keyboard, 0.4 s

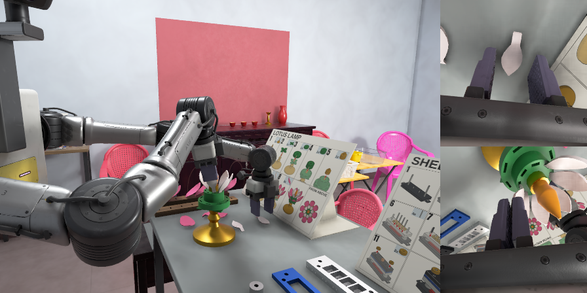R -28 199 704, 16 95 27, -6 -26 96, 3. L 134 360 856, 0 100 0, 89 0 45, 41. Base. Camera 1178, 0 17 98, 100 0 0

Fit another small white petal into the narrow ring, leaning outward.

R> a3 f5 w1 j1 x3 L> f21 w1
